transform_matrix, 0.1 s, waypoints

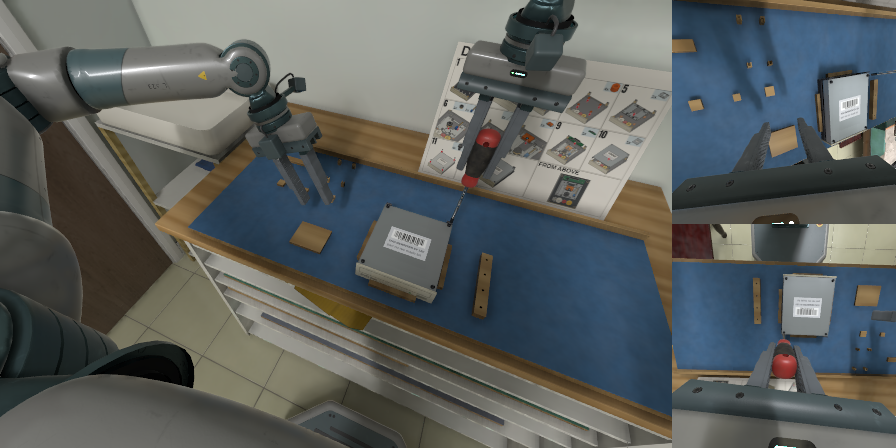R 567 -31 202, -2 0 -100, 13 99 0, 31. L 506 238 79, -1 -40 -92, -2 -92 40, 50. Camera 127 31 509, 59 25 -77, 39 -92 0
right matrix: -0.991 0.129 -0.016 0.567 0.129 0.992 0.001 -0.031 0.016 -0.001 -1.000 0.202; gripper: 0.031
left matrix: 1.000 -0.023 -0.009 0.506 -0.024 -0.916 -0.400 0.238 0.001 0.401 -0.916 0.079; gripper: 0.050

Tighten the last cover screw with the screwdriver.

right matrix: -0.567 -0.824 -0.014 0.567 -0.824 0.567 -0.015 -0.029 0.021 0.003 -1.000 0.202; gripper: 0.023
left matrix: 1.000 -0.023 -0.009 0.506 -0.025 -0.916 -0.401 0.238 0.001 0.401 -0.916 0.078
